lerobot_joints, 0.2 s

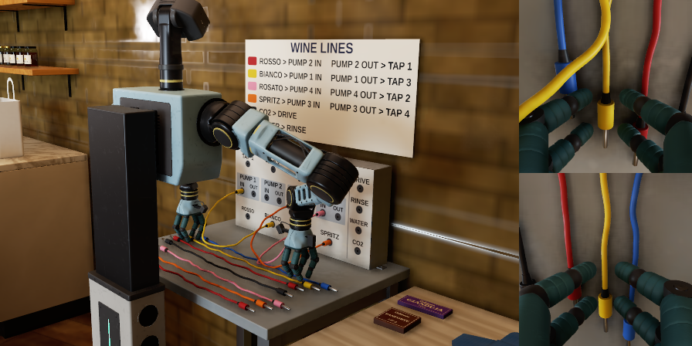R joints 33 68 -75 126 50 -71 62, 301 -244 34, 0 0 -100, 100 -1 0, 15, tips 19 -16 131, 19 16 131, -19 16 131, -19 -16 131. L joints 36 72 -80 122 51 -65 58, 304 273 18, 0 0 -100, -100 0 0, 23, tips 19 20 131, 19 -20 131, -19 -20 131, -19 20 131. Torso joints 833. Base. Camera -872 -1325 663, 67 71 -21, 73 -68 1
{"right_j1.pos": 33.0, "right_j2.pos": 68.4, "right_j3.pos": -75.2, "right_j4.pos": 125.7, "right_j5.pos": 49.9, "right_j6.pos": -71.5, "right_j7.pos": 62.2, "right_grip.pos": 14, "right_thumb_x.pos": 18.9, "right_thumb_y.pos": -15.5, "right_thumb_z.pos": 130.7, "right_index_x.pos": 18.6, "right_index_y.pos": 16.1, "right_index_z.pos": 130.8, "right_middle_x.pos": -18.6, "right_middle_y.pos": 15.7, "right_middle_z.pos": 130.8, "right_ring_x.pos": -18.6, "right_ring_y.pos": -15.9, "right_ring_z.pos": 130.8, "left_j1.pos": 36.2, "left_j2.pos": 71.6, "left_j3.pos": -80.4, "left_j4.pos": 122.1, "left_j5.pos": 51.3, "left_j6.pos": -65.3, "left_j7.pos": 57.7, "left_grip.pos": 21, "left_thumb_x.pos": 18.8, "left_thumb_y.pos": 19.8, "left_thumb_z.pos": 131.2, "left_index_x.pos": 18.6, "left_index_y.pos": -19.5, "left_index_z.pos": 131.4, "left_middle_x.pos": -18.6, "left_middle_y.pos": -19.6, "left_middle_z.pos": 131.1, "left_ring_x.pos": -18.6, "left_ring_y.pos": 19.8, "left_ring_z.pos": 130.9, "t1.pos": 833.0, "forward.pos": 0.0, "left.pos": 0.0, "turn_left.pos": 0.0}

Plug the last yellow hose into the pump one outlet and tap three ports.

{"right_j1.pos": 32.2, "right_j2.pos": 66.7, "right_j3.pos": -75.8, "right_j4.pos": 123.8, "right_j5.pos": 48.4, "right_j6.pos": -70.7, "right_j7.pos": 62.5, "right_grip.pos": 14, "right_thumb_x.pos": 18.1, "right_thumb_y.pos": -15.7, "right_thumb_z.pos": 130.6, "right_index_x.pos": 18.6, "right_index_y.pos": 16.5, "right_index_z.pos": 131.1, "right_middle_x.pos": -18.6, "right_middle_y.pos": 15.6, "right_middle_z.pos": 130.9, "right_ring_x.pos": -18.6, "right_ring_y.pos": -15.8, "right_ring_z.pos": 130.7, "left_j1.pos": 36.1, "left_j2.pos": 67.6, "left_j3.pos": -80.4, "left_j4.pos": 122.6, "left_j5.pos": 49.3, "left_j6.pos": -68.2, "left_j7.pos": 61.1, "left_grip.pos": 21, "left_thumb_x.pos": 18.8, "left_thumb_y.pos": 19.2, "left_thumb_z.pos": 131.2, "left_index_x.pos": 18.6, "left_index_y.pos": -19.7, "left_index_z.pos": 131.3, "left_middle_x.pos": -18.6, "left_middle_y.pos": -19.7, "left_middle_z.pos": 131.0, "left_ring_x.pos": -18.6, "left_ring_y.pos": 19.9, "left_ring_z.pos": 130.9, "t1.pos": 833.0, "forward.pos": 0.2, "left.pos": 0.0, "turn_left.pos": 0.0}
